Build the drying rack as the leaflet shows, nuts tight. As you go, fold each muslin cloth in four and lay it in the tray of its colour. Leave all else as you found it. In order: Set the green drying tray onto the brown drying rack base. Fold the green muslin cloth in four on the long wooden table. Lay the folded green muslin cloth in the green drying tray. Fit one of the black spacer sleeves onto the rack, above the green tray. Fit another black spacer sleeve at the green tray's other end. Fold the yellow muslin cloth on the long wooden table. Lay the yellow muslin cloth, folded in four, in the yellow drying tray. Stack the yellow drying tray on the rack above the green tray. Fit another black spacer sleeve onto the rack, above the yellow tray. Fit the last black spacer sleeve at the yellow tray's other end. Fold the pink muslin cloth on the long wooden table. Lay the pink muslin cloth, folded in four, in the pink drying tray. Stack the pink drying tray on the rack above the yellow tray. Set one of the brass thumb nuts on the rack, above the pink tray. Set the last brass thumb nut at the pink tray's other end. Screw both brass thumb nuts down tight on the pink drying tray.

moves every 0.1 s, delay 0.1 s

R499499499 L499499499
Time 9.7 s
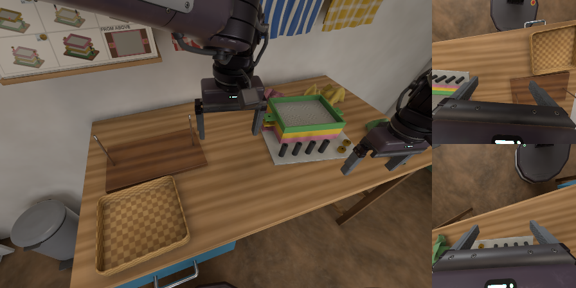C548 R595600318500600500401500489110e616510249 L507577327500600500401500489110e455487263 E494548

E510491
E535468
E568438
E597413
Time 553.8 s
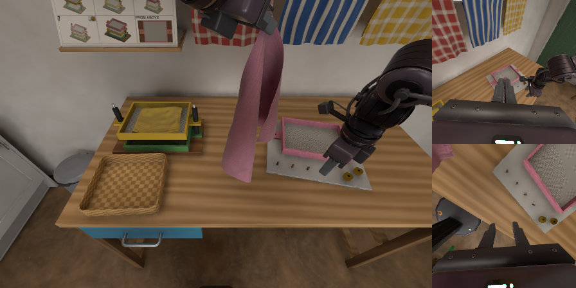C547 R576606325500600508576495564036e622529263 L522524337566550556565500424002e406503275 E500547

hold
hold
hold
hold
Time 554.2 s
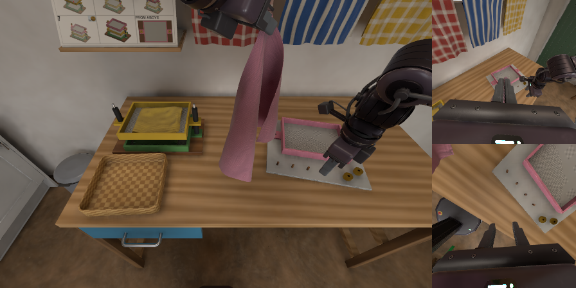C547 R576606325500600508576495564036e622529263 L522524337566550556565500424002e406503275 E500547

hold
hold
hold
hold
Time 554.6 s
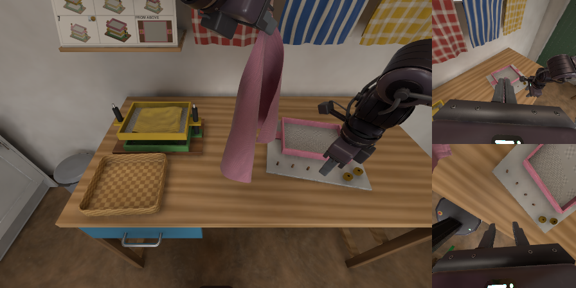C547 R576606325500600508576495564036e622529263 L522524337566550556565500424002e406503275 E500547

hold
hold
hold
hold
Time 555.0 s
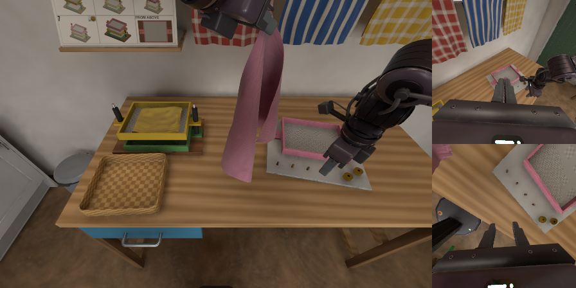C547 R576606325500600508576495564036e622529263 L522524337566550556565500424002e406503275 E500547

hold
hold
hold
hold
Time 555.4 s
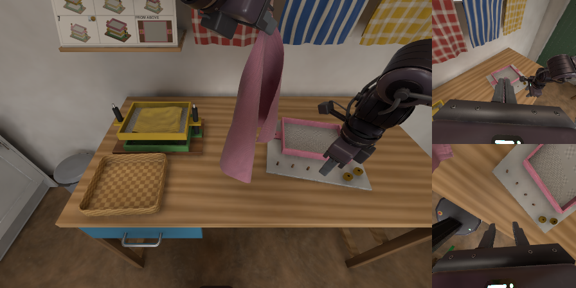C547 R576606325500600508576495564036e622529263 L522524337566550556565500424002e406503275 E500547

hold
hold
hold
hold
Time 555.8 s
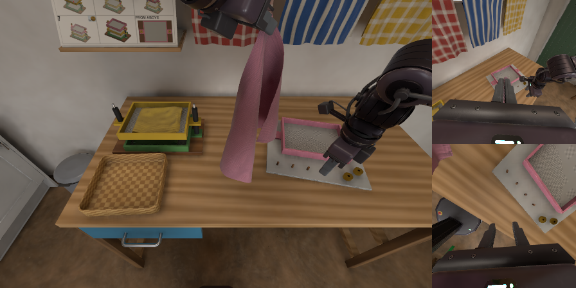C547 R576606325500600508576495564036e622529263 L522524337566550556565500424002e406503275 E500547

hold
hold
hold
hold
hold
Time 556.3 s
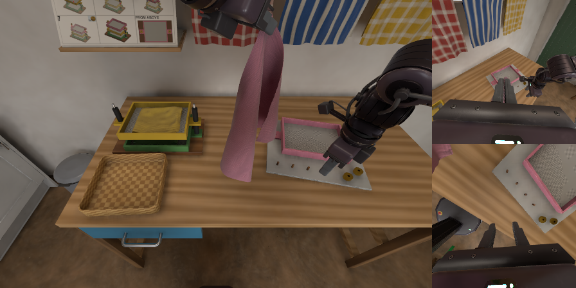C547 R576606325500600508576495564036e622529263 L522524337566550556565500424002e406503275 E500547

hold
hold
hold
hold
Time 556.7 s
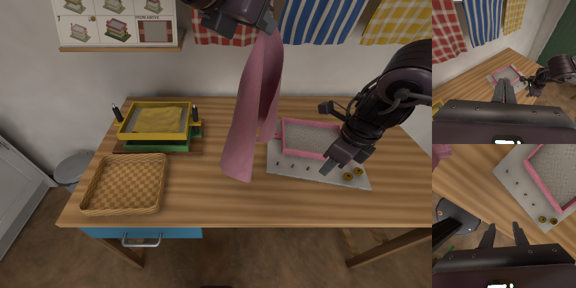C547 R576606325500600508576495564036e622529263 L522524337566550556565500424002e406503275 E500547

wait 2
R497498501501498502500
R495498504503497505500
R494498507504495507500
R492498509504494509500 L499499498
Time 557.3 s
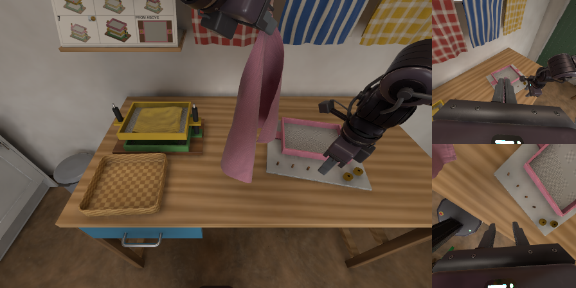C547 R575606327496599510575496566036e623531262 L522524337566550556565500424002e406503275 E500547

R491497510505493511500
R490497511506492512500
R490497512506492512500
R490497512506492512500
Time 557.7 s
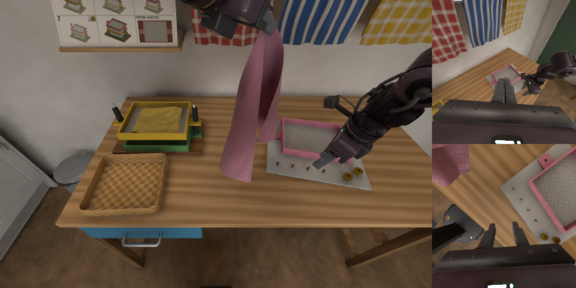C547 R572605331482597515569502573036e625535258 L522524337566550556565500424002e406503275 E500547

R490496511506492512500
R490496511506492512500
R490496511506492512500
R490496511506492512500
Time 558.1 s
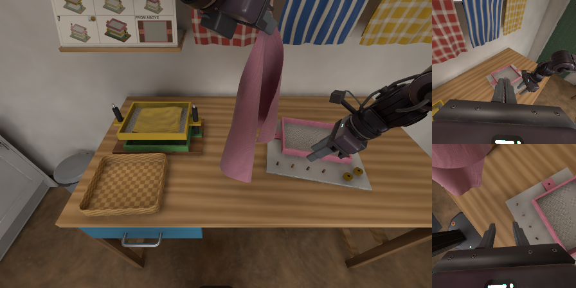C547 R568604337460589520557507582036e627539255 L522524337566550556565500424002e406503275 E500547

R490496511506492513500
R490496511506491513500
R490495510506491512500
R490495510506492512500
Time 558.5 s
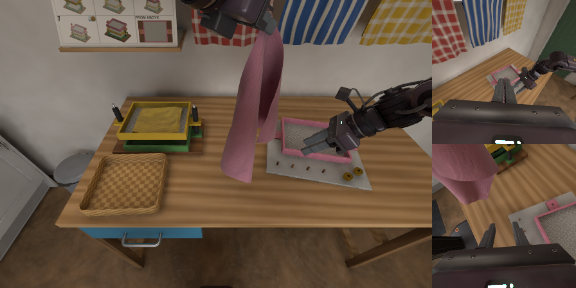C547 R564603342441578521544509589036e628542255 L522524337566550556565500424002e405503275 E500547

R491495510505492512500
R491495510505492512500
R490495510506492512500
R490495510506492513500
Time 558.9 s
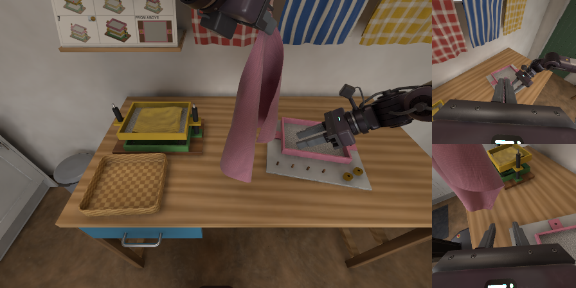C547 R560601347427566519532509594036e627543258 L522524337566550556565500424002e405503275 E500547

R491495509506493513500
R492495509506493512500
R492495508505493511500
R493495507505493510500
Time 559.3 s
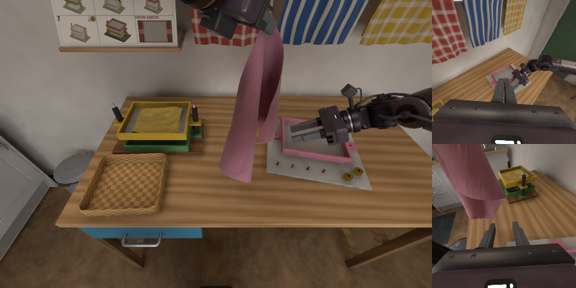C547 R556599352413547514518505598036e625545262 L522524337566550556565500424002e405503275 E500547

R494496506504495508500
R495497504503496506500
hold
hold
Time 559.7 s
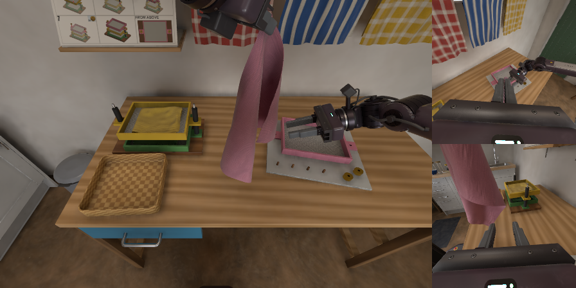C547 R554598355407535508509501600036e623548267 L522524337566550556565500424002e405503275 E500547

hold
R500499498 L498499499499498499500
R500500498 L498500499497496498500
R501500497500501499500 L499501499494495498500
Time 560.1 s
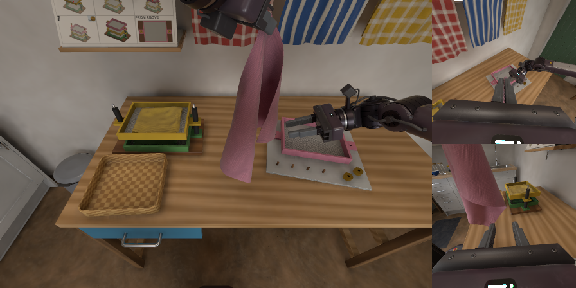C547 R554597355406534508508500600036e623548268 L522524337566550556565499424002e406503275 E500547

R502500495500501498500 L499501499493493497500
R502500495500501498500 L499501498492492497500
R501501494500501498500 L498501498491491497500
R502501494500501498500 L498501499491491496500
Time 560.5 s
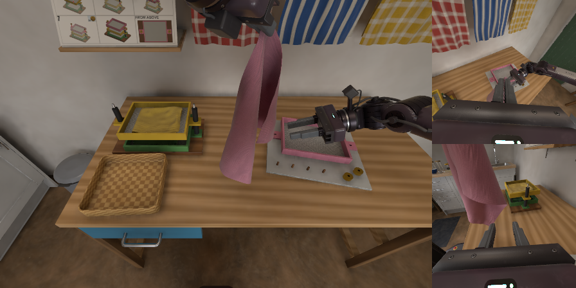C547 R555598354407536509510500600036e624548266 L522525337562554557573489432002e408501275 E500547

R502501495500501498500 L498501499491491496500
R502501495499501498500 L498502499491491496500
R502500495499501498500 L498502498491490496500
R502500494500501498500 L498502498490490496500
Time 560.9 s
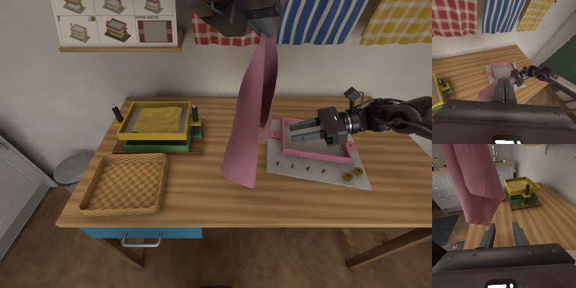C547 R556599352408539510511501599036e625547264 L522526337557558558580475445002e411500276 E500547

R502500494500501498500 L499501498490491497500
R502501494500501498500 L499501498491491497500
R502501495500501498500 L498501498491491496500
R502501495500501498500 L498502499491491496500
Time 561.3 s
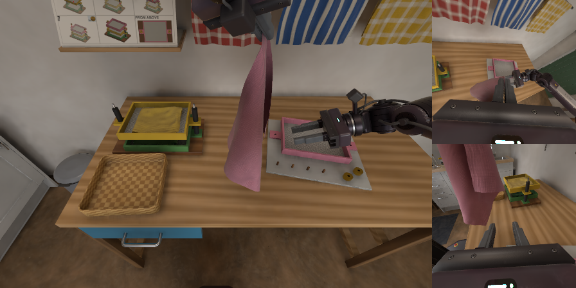C547 R558600350410542511513501599036e626547261 L521527337552564557585464462002e415499277 E500547

R502500495500501498500 L498502499491491496500
R502500494500501498500 L498501498491491496500
R502500494500501498500 L499501497491491496500e509497501
R502501494500501498500e502496497 L499502498491491496500
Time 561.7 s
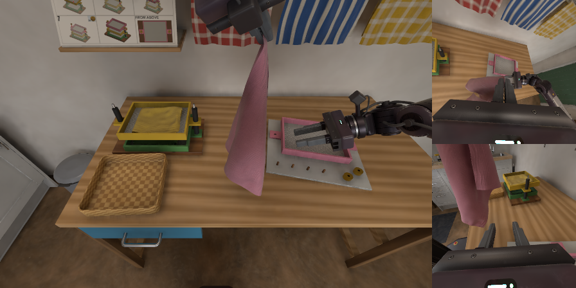C547 R559600348411544513515500599036e627547259 L521528337549568554587455480002e418498278 E500547

R502501495500501498500 L499502498491491497500
R502500495500501498500 L498502498491490497500
R502501494499501498500 L498502498491490496500
R501501494499501498500 L498501498492489497500
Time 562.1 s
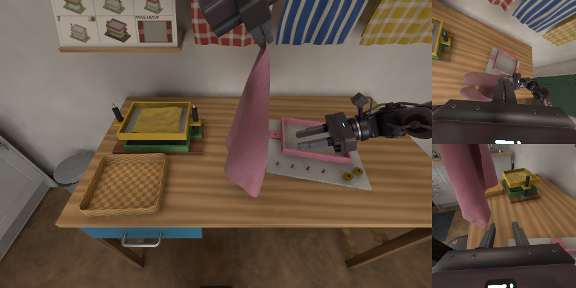C547 R560601346413547514516500599036e627546257 L521529337545573551586449499002e421497279 E500547

R501500494500501498500 L498501498494489498500
R501500494500501498500 L499501498494488498500e511493496
R501501494 L498502498494488497500e511491492
R501500494500501499500 L498502498494488497500
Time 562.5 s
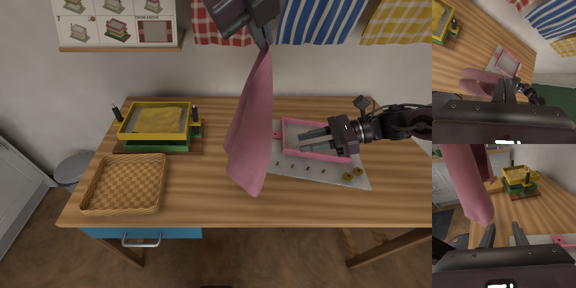C547 R561602344414549515518500598036e628546254 L521530336539577550582446519002e425495279 E500547

R501500494500501498500 L498501498494488498500e512493496
R501500494500501498500 L499501498494488498500e513491493
R501501494499501498500 L499501498494488497500
R501501494499501498500 L498502498494489498500e512495495
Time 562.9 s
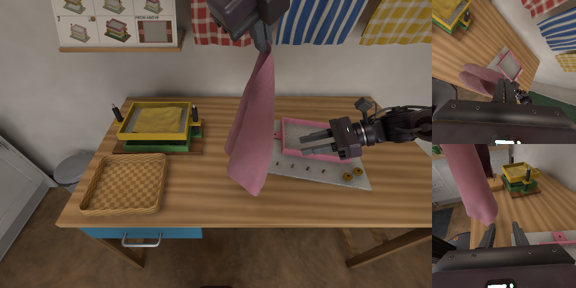C547 R562602342416551517519500598036e629547252 L521531336533580549574446539002e429492275 E500547

R500500494500501498500 L498502498494489498500e512493493
R501500494500501498500 L498501498494488497500
R501500494500501498500 L498501497494488497500
R501501494500501498500 L499502498494488498500e514496497
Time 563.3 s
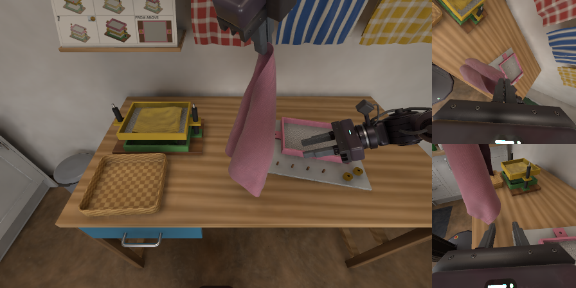C547 R563603340417554518521500598036e629547249 L520532336528584547564447556002e434489273 E500547

R501501494 L499502498494488498500e515494493
R501500494499500498500 L499501497494488498500
R501500494499501498500 L498502497494489498500e513497496
R501500494500501498500 L498502498493488497500e512496495
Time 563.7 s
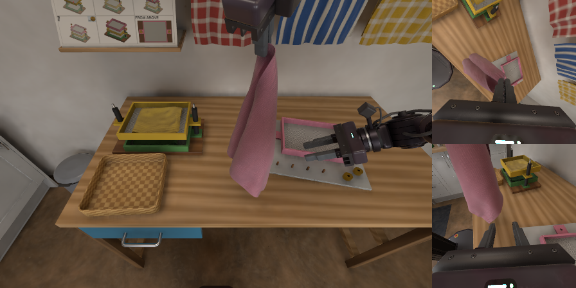C547 R564604338419556518522501598036e630548247 L521533335522587544550452572002e439488272 E500547

R501501494500501498500 L498501497494488497500
R501501494500501498500 L499501497494488498500e513499497
R501500494500501498500 L499502497494488498500e514498495
R500500494 L499502498495488498500
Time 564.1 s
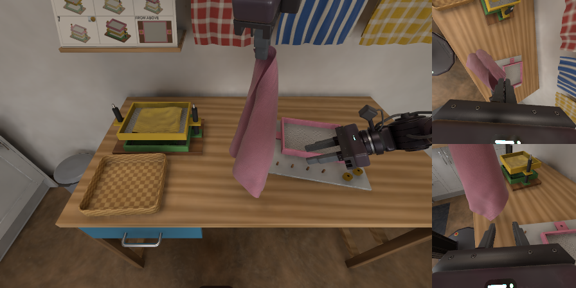C547 R565604336421558519524500597036e630549245 L520534335518591538534458584002e444486270 E500547

R500500494499501499500 L498502498496488498500e514499496
R500501494499501498500 L498502498496487499500
R500501494 L498501497496487499500e515499496
R500500494500501498500 L499502497496487499500
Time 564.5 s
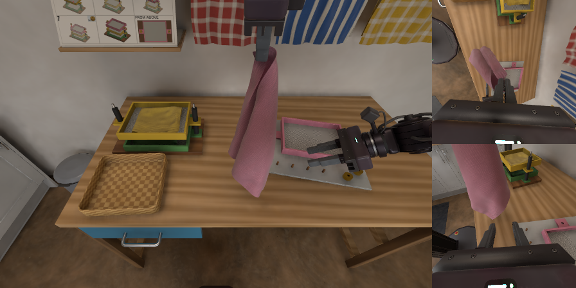C547 R565605334422560520525501597036e630550243 L520535334514593535519463591002e449485267 E500547

R500501494 L499502498496487498500e514499495
R499501495500501499500 L499502497496487498500
R499501494499501499500 L498501497496487499500
R500500494499501498500 L498502498496487499500e515501496
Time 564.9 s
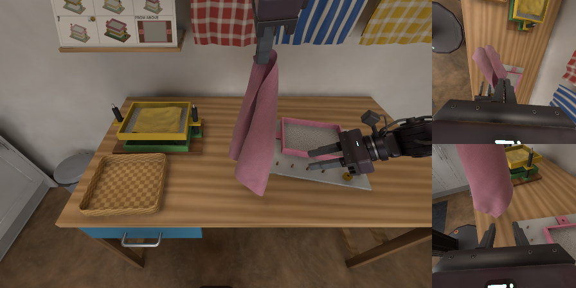C547 R565606331424562521526500596036e631551240 L520536334509595531497469595002e454485265 E500547

R500500495 L498502498496487499500
R500500494500501498500 L498501497497487499500
R500501494 L499502497496488498500e513504500
R500500495500501499500 L499502497496488498500
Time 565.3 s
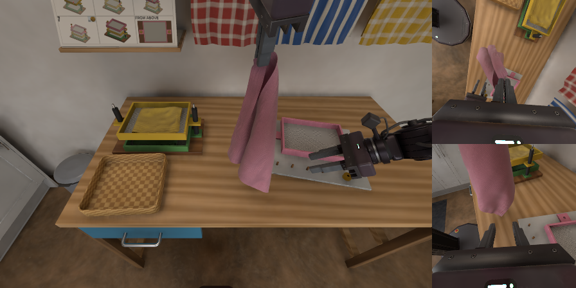C547 R566606330426563521528501596036e631552238 L520537333505596527480474595002e459485264 E500547

R500500494499501498500 L499502497496487499500
R500501494 L499502497496487499500e515503497
R499501495500501499500 L499502497496487499500
R499501494500501499500 L499501497497489499500e511502497
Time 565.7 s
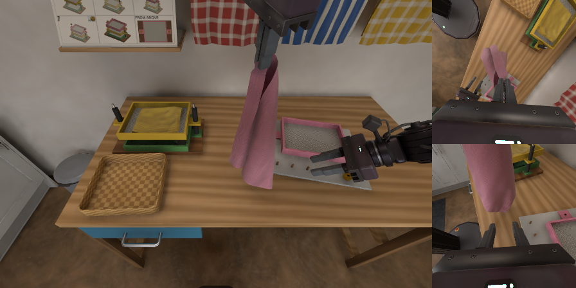C547 R566607327428565522529501596036e631554237 L520538333502598521459481589002e464486263 E500547

R500500495500501499500 L499501498498493499500
L498500498499497499500
R499499498500500499500 Le500499496
hold
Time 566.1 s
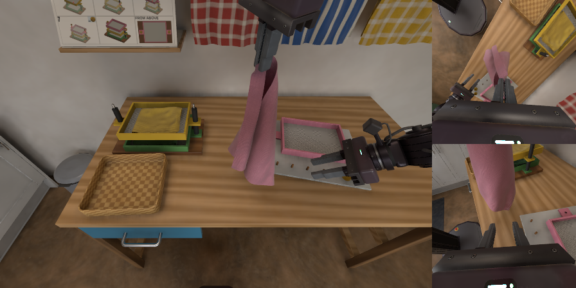C547 R566607326429566523530500595036e631555235 L521539332500598518449485585002e466487262 E500547

R499499498 L498499498500498500500
R499499498 L499500498499496499500
L499500498499496499500
hold
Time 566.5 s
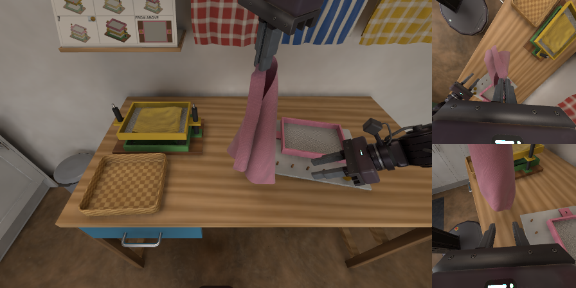C547 R566607326429567523530500595036e631555235 L520538332500599517446486583002e467486261 E500547

hold
R499499498
hold
hold
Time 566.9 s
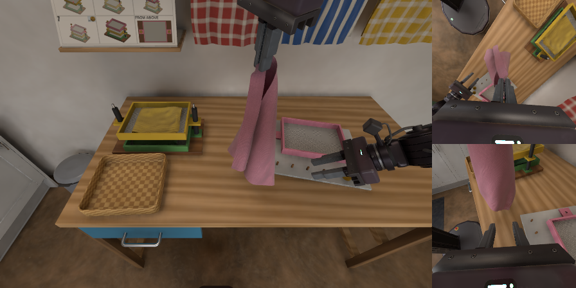C547 R566607325429567522530500595036e631555234 L520538332501599516445487582002e467486261 E500547

hold
L499500499
hold
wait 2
L498499498500503501500
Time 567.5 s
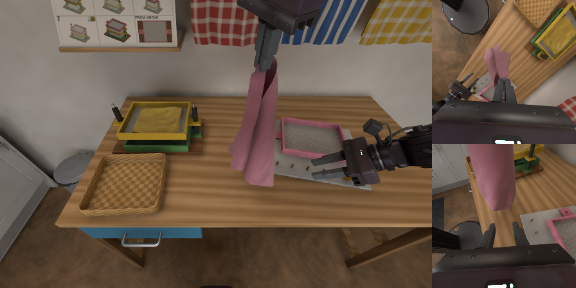C547 R566607325429567522530500595036e631555234 L521539332501599517445487582002e467486261 E500547

R498499499500501500500 L497499499500505501500
R497498499500501501500 L497498499500508501500
R497498499501501502500 L496497500500510501500
R497498498501501502500 L496497500501512501500
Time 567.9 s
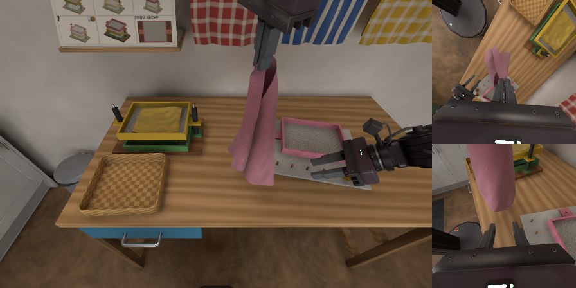C547 R566607325429566523531500595036e631555234 L520538332500599516451486586002e467486260 E500547

R497498498500501502500 L496497499501513501500
R496497498501501502500 L496497499500513502500
R496497498501501502500 L495497500500513502500
R497498499501501502500 L496497500500513502500
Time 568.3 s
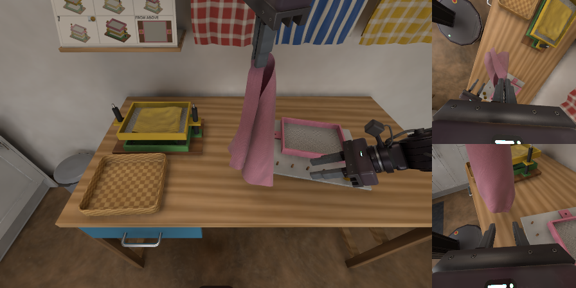C547 R565606325427563525533500594036e631556232 L519537333501599516471485595002e465485259 E500547

R497498499501502501500 L496497500500513501500
R496498498501502501500 L496497500501513501500
R496497498501501502500 L495497500501514502500
R496498498500501502500 L496497499500514502500
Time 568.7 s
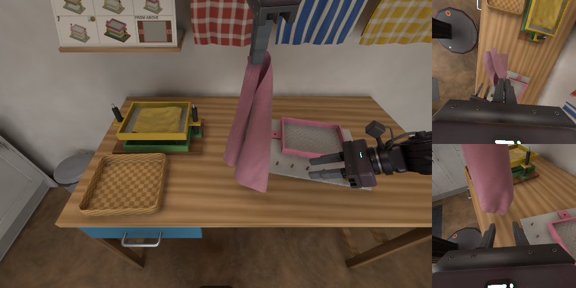C547 R564606325426561528535500594036e631557230 L517536334502599517491483598002e463484258 E500547

R497498499500501502500 L496497500500513502500
R497498499501501502500 L496497500500513501500
R497498498501501502500 L496497500500513501500
R496498498501501502500 L495498500501513502500
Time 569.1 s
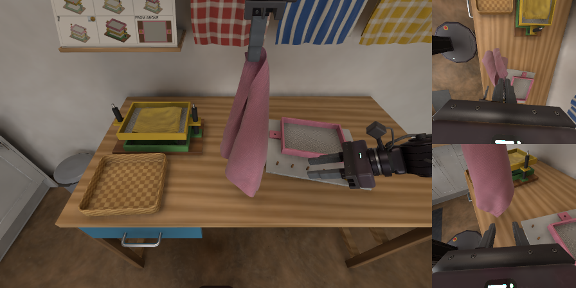C547 R563605325424559529536500593036e630558229 L516535334503599516512484598002e462483257 E500547

R495497499501502502500 L495498500501513502500
R495498499501502502500 L496499500501513501500
R495498499501501502500 L496499500501514501500
R494498499501501502500 L496499500501514501500
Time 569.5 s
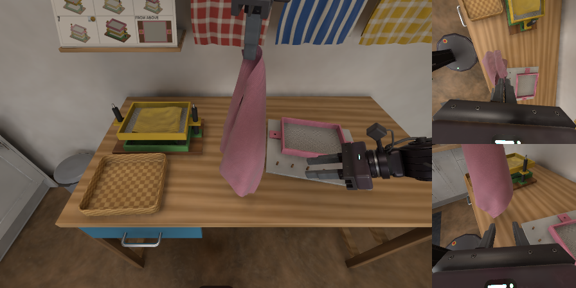C547 R561605325423556532539500592036e630559227 L515535335504599517532483593002e461483256 E500547

R494498499501502501500 L496499501501513501500
R495498498501502501500 L496499501501513501500
R495497499501501502500 L496499500501513501500
R494498499501501502500 L496499500501513502500
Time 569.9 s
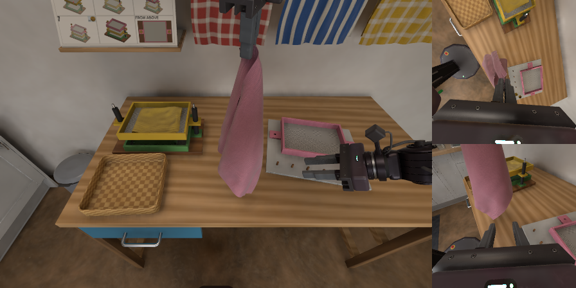C547 R559604325423554534541500591036e630560226 L514534336505598517551483584002e459482256 E500547

R494498499501501502500 L496499500501513502500e501502505
R495498499501502502500 L496499500501513501500e499502507
R495498499 L496500501501513501500e499501506
R494498498501501501500 L495500500500514502500e500501505
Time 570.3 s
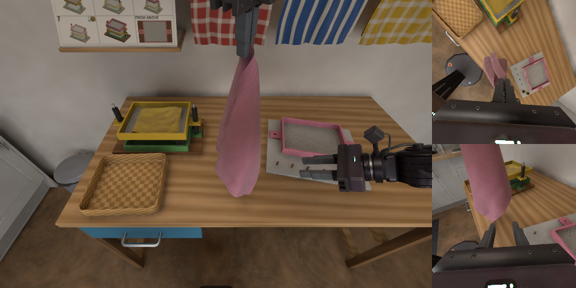C547 R557604325422551537543500590036e630561225 L513534336506598517567483572002e457482257 E500547

R494498499502501502500 L495499500500514502500e500501504
R495498499501502502500 L496499500501513501500e499502504
R495497499501502502500 L496499500501513501500e499502505
R494497499501501502500 L496499500501513501500e500502505
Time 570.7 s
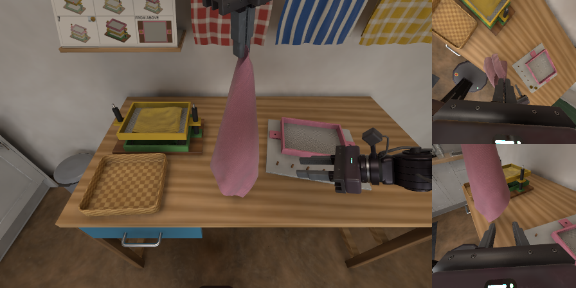C547 R555603325422548539545500590036e630561223 L511534337507598516581484557002e456482258 E500547

R494498499501501502500e500496499 L496499500501513501500e500502504
R495498499501502501500e501494499 L496499501501513502500e500502504
R495498498501502501500e500496499 L495499501501513502500e500501505
R495498498501501502500 L496499500501513501500e499501505
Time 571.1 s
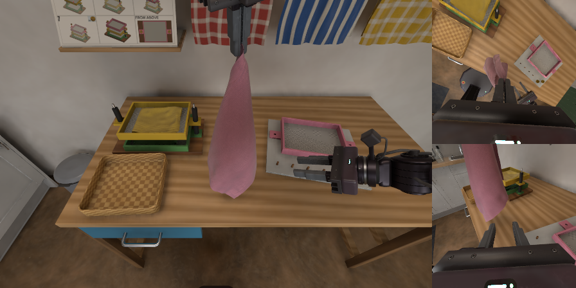C547 R553602325421546541547500588036e630561222 L510534338508598516591486539002e455483259 E500547

R494498499501501502500 L496499500501514501500
R494498499501501502500 L496499500501514502500
R494498499501502502500 L495499500501513502500
R495498499501502502500 L496499500501513501500e500502504
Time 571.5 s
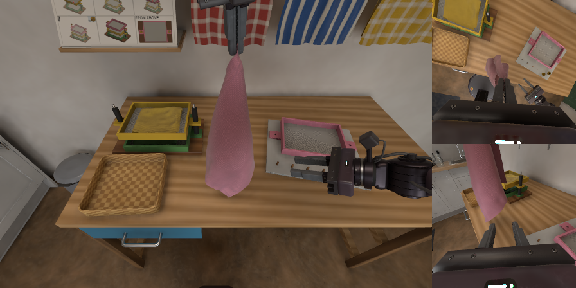C547 R551602325421543543548500588036e630561221 L509534338509598515597488519002e454482259 E500547

R495498499 L496499500501513501500e499502505
R495498499501501501500 L496500500501513501500e499502504
R494498500501501502500e501496502 L496500500501513501500e499501504
R494498500501501502500e501494503 L495499500501513501500e499502505
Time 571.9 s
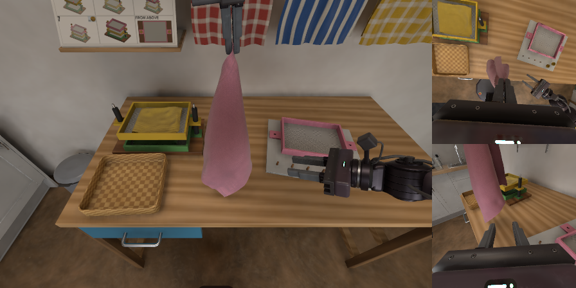C547 R549602325421541545550500587036e629561221 L508534339510598515599489502002e453483260 E500547

R494498500501501501500e501495503 L495499500502514501500e499501504
R494498500501501501500 L496499500502514501500
R494498500502501502500 L496499500501513501500
R494499500 L496499500501513501500
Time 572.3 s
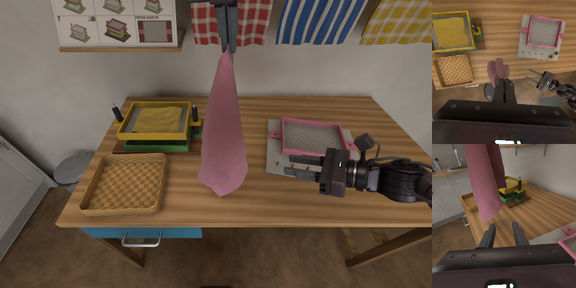C547 R547601325420538547551500586036e630559222 L506534340512598515597491478002e451483261 E500547

R495499500501501501500 L496500500501513501500e499502505
R495498500501501501500 L495500500502513501500e499502506
R495498500501501502500 L495500500502513501500e499502505
R494498500501501502500e501496505 L496499500501513501500
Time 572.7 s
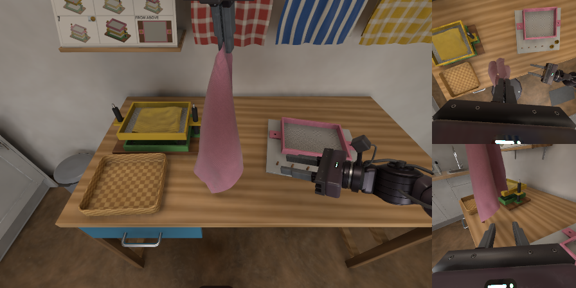C547 R545601326420535549552500585036e630559222 L505534340513598514592493461002e450483262 E500547

R494498500501501501500e502492506 L496499500501513501500
R494498500501501501500e501495505 L496499500502513501500
R494499500501501502500 L496499500502514501500
R494498500502501502500 L495499500501514501500
